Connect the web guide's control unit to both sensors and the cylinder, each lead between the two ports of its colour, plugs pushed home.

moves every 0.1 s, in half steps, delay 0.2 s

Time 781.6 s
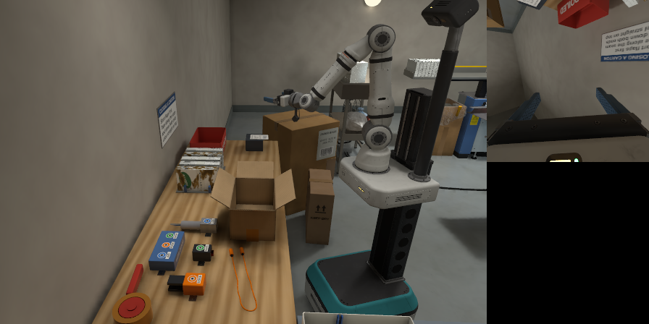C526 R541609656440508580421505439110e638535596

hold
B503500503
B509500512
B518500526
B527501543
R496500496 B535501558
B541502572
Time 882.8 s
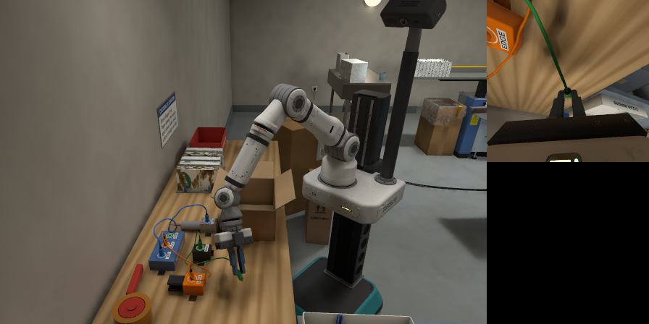C526 R498690444514583445588515545013e541573515

R438424570524486540500
R432430573526486538500
R428434575525486535500
R425438575527486536500
R422440576528486535500
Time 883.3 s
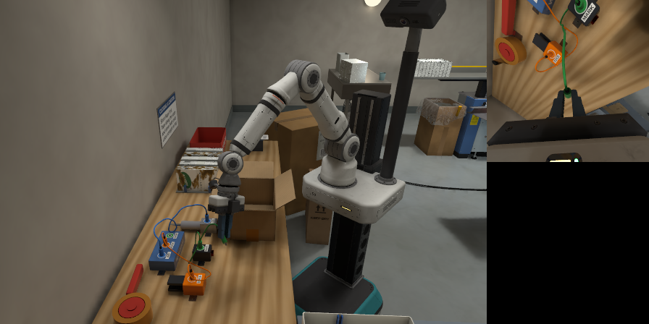C526 R485669460488593464572533561013e552557525

R421444578530486534500
R417448580532486535500
R415456583535486534500
R413466584538486534500
R411488583540484533500
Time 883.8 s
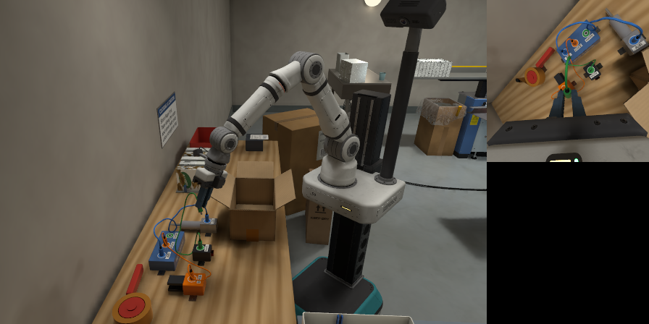C526 R465653480463591484551535579013e555552533

R414510578543482530500
R425532568542482527500
R438546555540482523500
R459556538532486516500
R475562520524490511500
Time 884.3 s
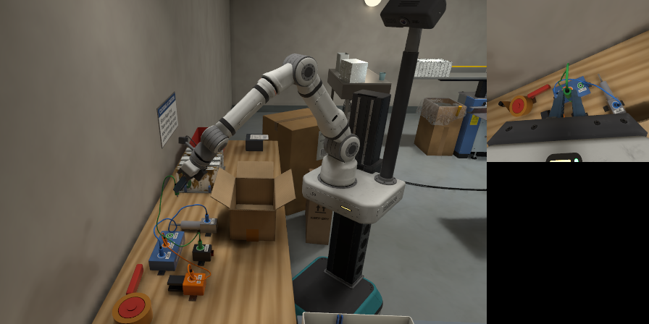C526 R443651500440580506530516594013e550555534

R490572508515494507500
R498580503
R500584500
R500584500
R500582500
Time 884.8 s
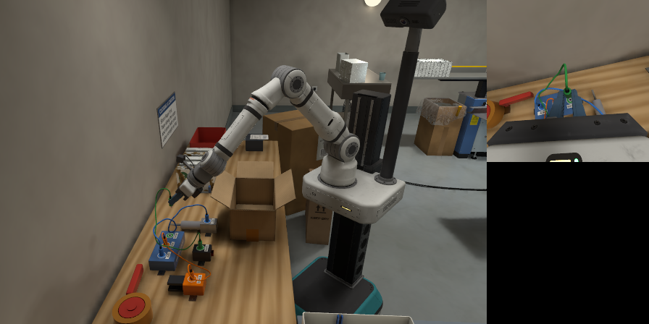C526 R438669505432572514521500598013e540565530

R499578502
R499566502
R500550500
R500526500
R502508501
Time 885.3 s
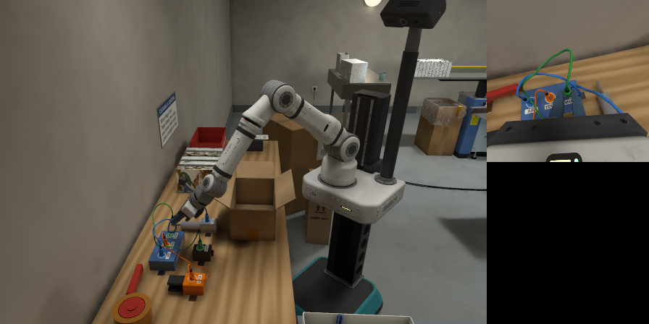C526 R437689505432572514521500598013e532576525

R502500501
hold
hold
R489508502
R477516506
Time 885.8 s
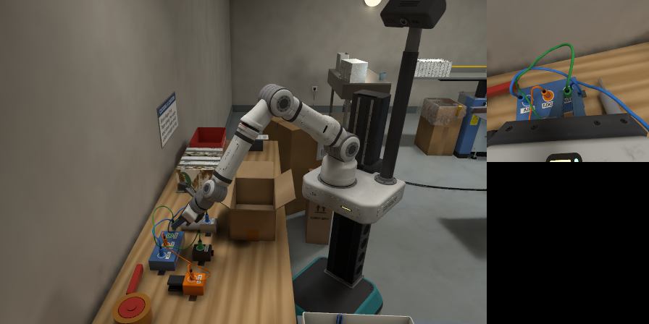C526 R438693505432572514521500598013e530578524

R474520507501500498500
R480516506
R489510502
R496504502
hold
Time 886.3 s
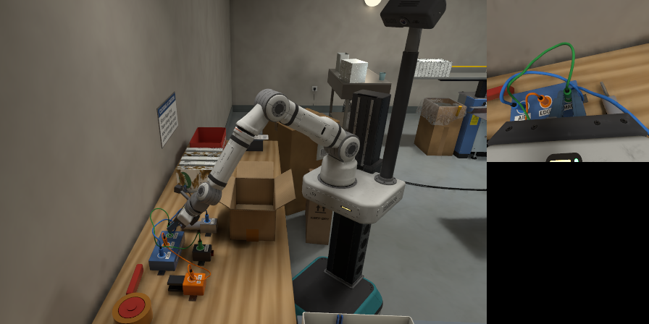C526 R433697507432572515521500598013e527582525

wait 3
R500500500
R500504500
R500510500
R500512500
R500510500
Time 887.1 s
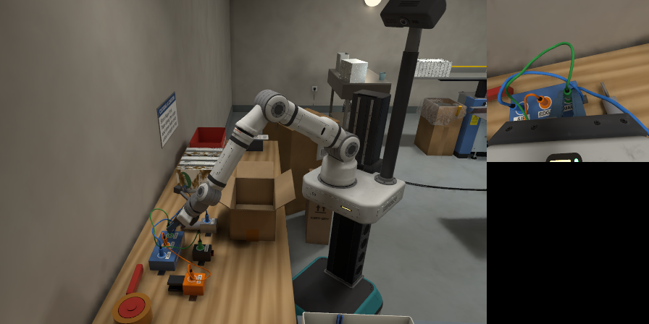C526 R433697507432572515521500598013e527583525

R500510500
R501512503498500499500
R501514503
R499518502
R499520502
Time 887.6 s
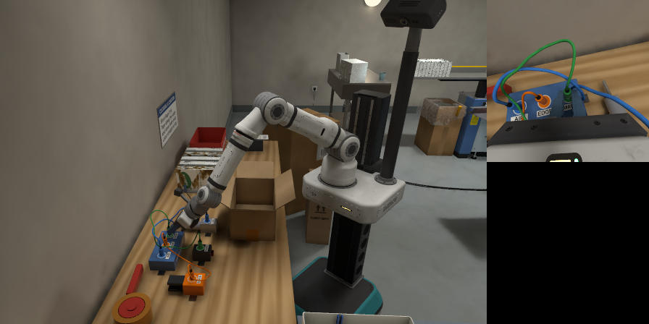C526 R433700506432572514521500598013e526585524

R499522502501500498500
R499522502
R499526502
R499530502
R499536502
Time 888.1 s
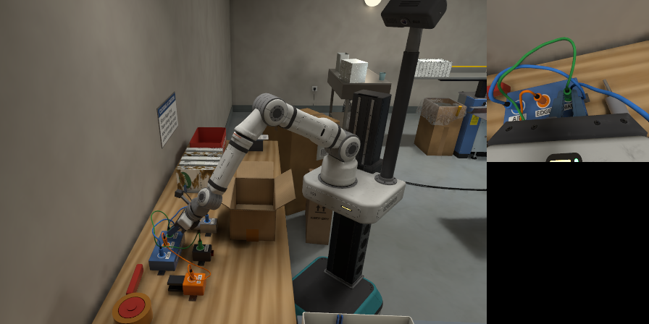C526 R433701506431571514521501598013e525586524

R497504501499500497500
hold
hold
R499504502
hold
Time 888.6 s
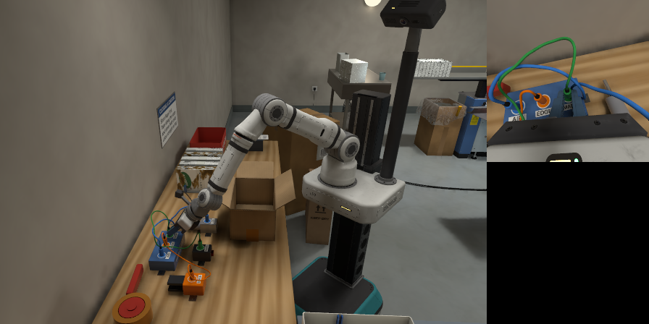C526 R433701506431571515521500598013e525586524

hold
R501502503499500497500
R501500503
hold
R501498503
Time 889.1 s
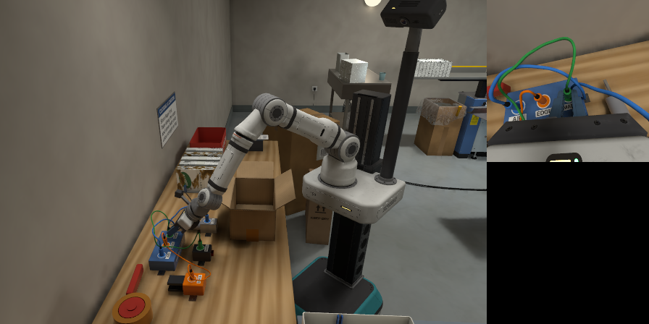C526 R433701506431571514521501598013e525586524

R501498503501500498500
hold
hold
hold
R501500503
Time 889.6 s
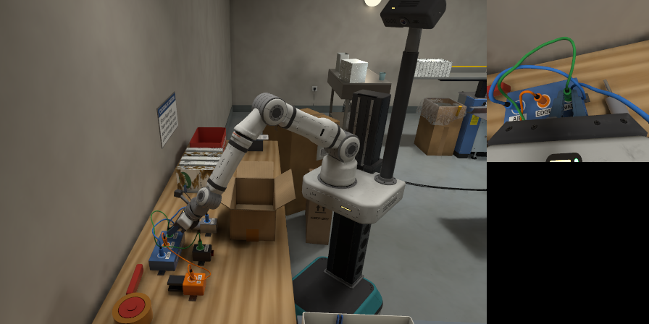C526 R432701506432572514520501598013e525585524

R501502503500500500512
R501504503
hold
hold
hold
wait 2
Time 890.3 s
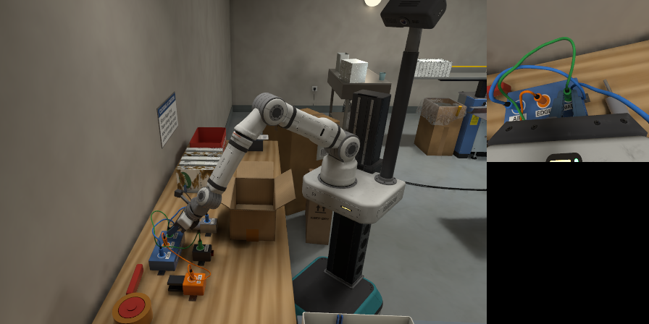C526 R432701506432572513520501598013e525585524

hold
R503496499
R514484497
R527470496
R529458495
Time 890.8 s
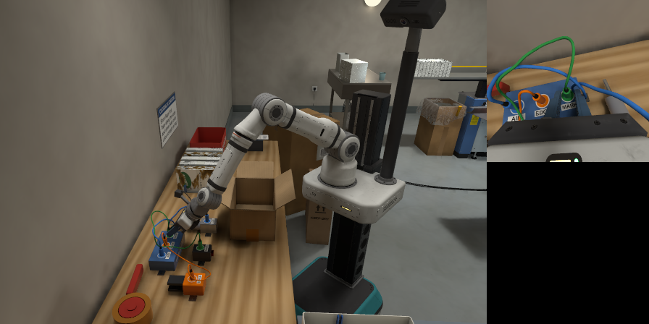C526 R433701507432572514520501598025e525586524

R525454495
R517452496
R513446499
R508432498
R508422498
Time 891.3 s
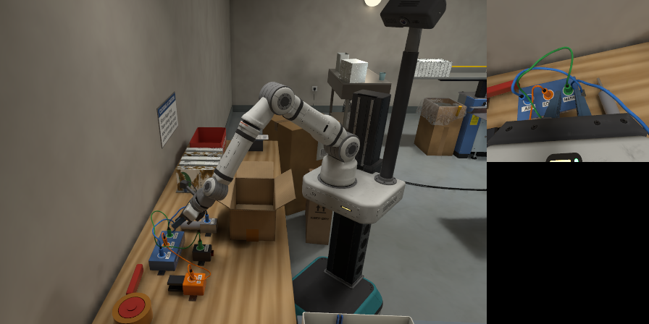C526 R439690506432572514520501598025e531576525

R510416499
R513416499
R521418497
R529422495
R532422495
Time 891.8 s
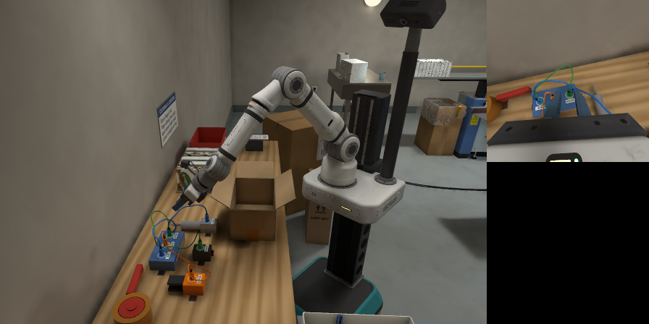C526 R442669505432572513520501598025e541564529

R530426493
R527440496
R518454497
R510474499
hold
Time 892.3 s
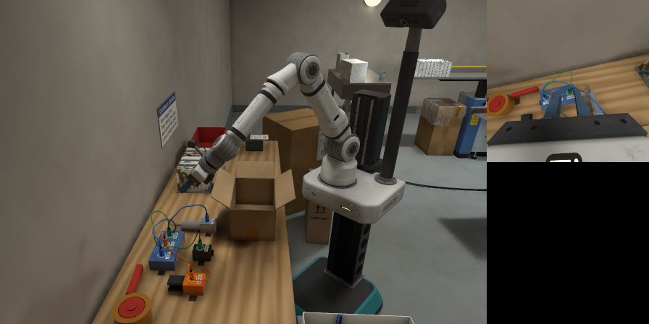C526 R449651504432572514520501598025e553553533

hold
hold
hold
hold
hold
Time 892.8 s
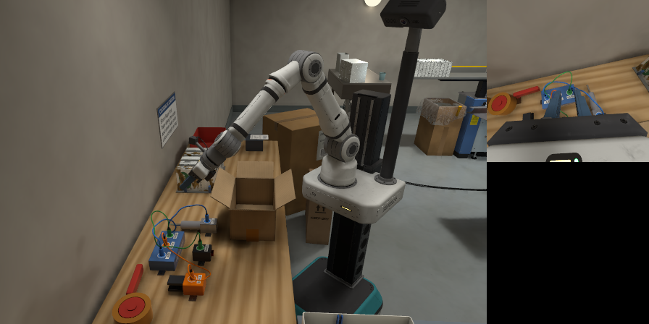C526 R450649503432572514520500598025e555552534

hold
hold
hold
hold
hold
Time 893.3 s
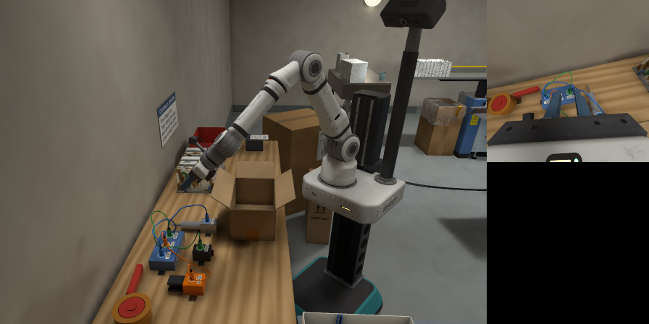C526 R450649503432572514520500598025e555552534

done
